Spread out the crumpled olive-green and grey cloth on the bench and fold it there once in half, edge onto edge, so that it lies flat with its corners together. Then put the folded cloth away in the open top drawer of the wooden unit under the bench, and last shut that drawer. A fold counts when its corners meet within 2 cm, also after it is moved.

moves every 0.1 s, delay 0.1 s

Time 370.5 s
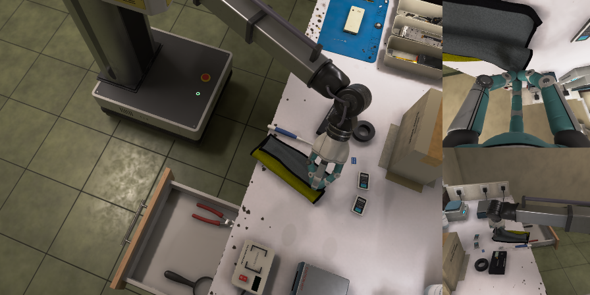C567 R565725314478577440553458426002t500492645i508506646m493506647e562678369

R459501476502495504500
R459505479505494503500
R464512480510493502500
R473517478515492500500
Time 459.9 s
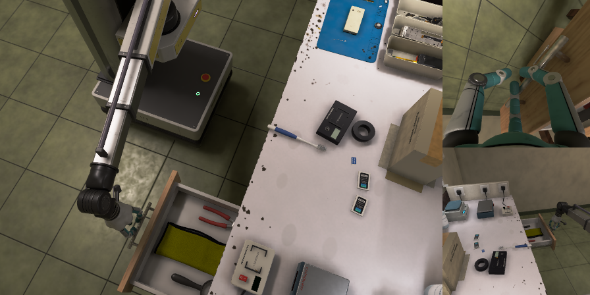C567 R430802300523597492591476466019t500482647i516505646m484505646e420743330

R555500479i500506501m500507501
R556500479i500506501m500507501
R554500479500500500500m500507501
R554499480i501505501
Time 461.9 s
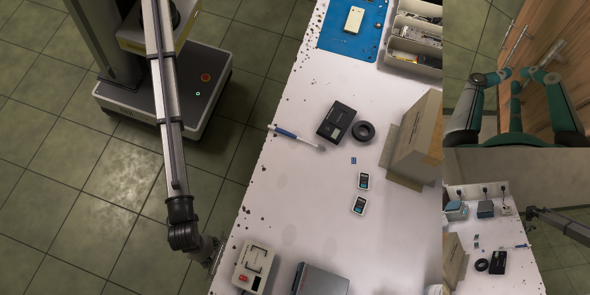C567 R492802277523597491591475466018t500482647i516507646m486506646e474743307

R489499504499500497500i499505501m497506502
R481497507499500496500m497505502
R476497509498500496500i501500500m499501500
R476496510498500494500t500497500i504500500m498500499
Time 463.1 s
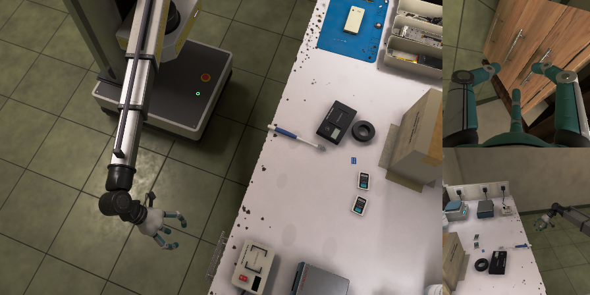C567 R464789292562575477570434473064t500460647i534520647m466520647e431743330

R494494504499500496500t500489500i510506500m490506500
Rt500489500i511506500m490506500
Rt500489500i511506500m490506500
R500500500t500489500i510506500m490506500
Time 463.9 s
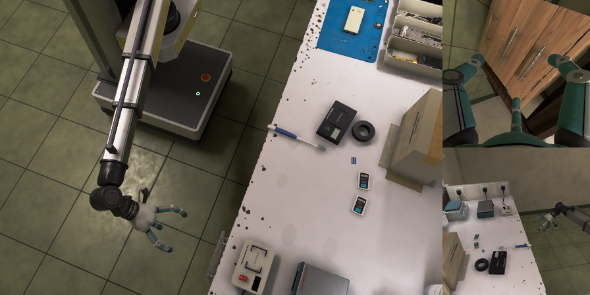C567 R462787294566571476567430475124t500430647i560535647m440535647e425743334

Rt500492500i510505499m490506499
Rt500493501i508504500m492504500
hold
Rt500497499
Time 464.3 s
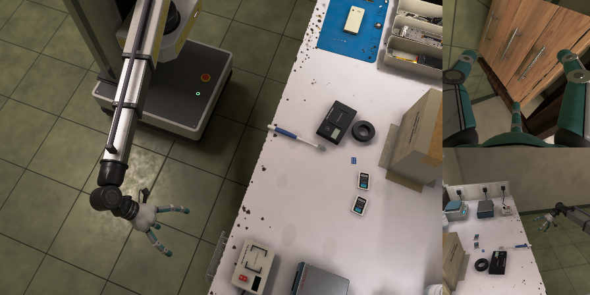C567 R462787294566571476567430475142t500420647i571541646m430541646e425743334

Rt500499499
hold
hold
hold
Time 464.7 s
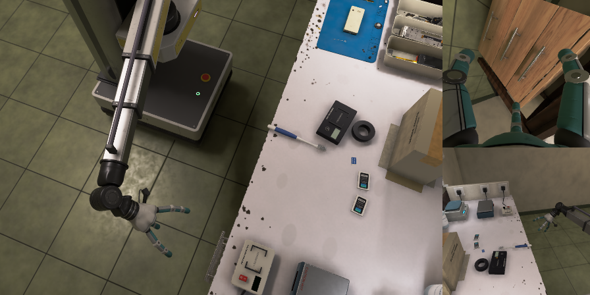C567 R462787294566571476567430475142t500418646i571541647m429541647e425743334

hold
hold
hold
hold
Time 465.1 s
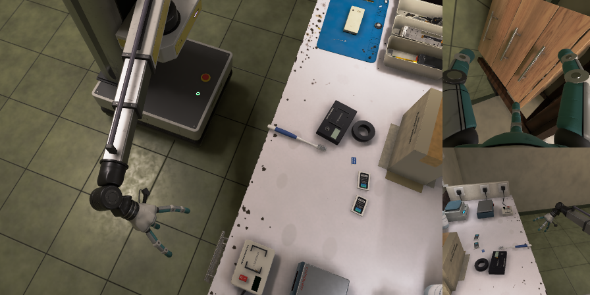C567 R462787294566571476567430475142t500418646i571541647m429541647e425743334

hold
hold
hold
hold
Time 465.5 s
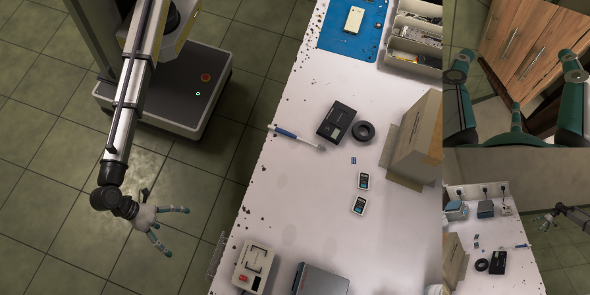C567 R462787294566571476567430475142t500418646i571541647m429541647e425743334

done
